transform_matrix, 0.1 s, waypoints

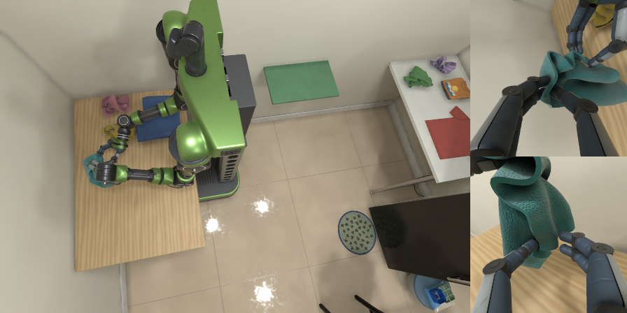R 580 27 178, 82 52 -25, 53 -85 -1, 34, tips 0 -26 146, 12 24 147, -12 24 146. L 582 87 291, 67 -55 -50, -38 32 -87, 0, tips 0 7 146, 12 -5 147, -12 -8 148. Base. Camera 57 497 1524, -13 -27 -95, -98 17 9
right matrix: 0.214 0.533 0.819 0.580 0.129 -0.846 0.517 0.027 0.968 -0.005 -0.249 0.178; gripper: 0.034; thumb: 0.000 -0.026 0.146; index: 0.012 0.024 0.147; middle: -0.012 0.024 0.146
left matrix: -0.638 -0.384 0.668 0.582 -0.770 0.320 -0.552 0.087 -0.002 -0.866 -0.500 0.291; gripper: 0.000; thumb: 0.000 0.007 0.146; index: 0.012 -0.005 0.147; middle: -0.012 -0.008 0.148
base: 0.000 0.000 0.000

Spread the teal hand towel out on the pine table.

right matrix: 0.205 0.591 0.780 0.582 0.143 -0.807 0.573 0.038 0.968 -0.006 -0.250 0.177; index: 0.012 0.025 0.147; middle: -0.012 0.025 0.147
left matrix: -0.641 -0.386 0.663 0.582 -0.767 0.321 -0.555 0.086 0.001 -0.865 -0.502 0.290; thumb: 0.000 -0.026 0.124; index: 0.012 0.020 0.132; middle: -0.012 0.021 0.131
base: -0.001 0.000 0.000
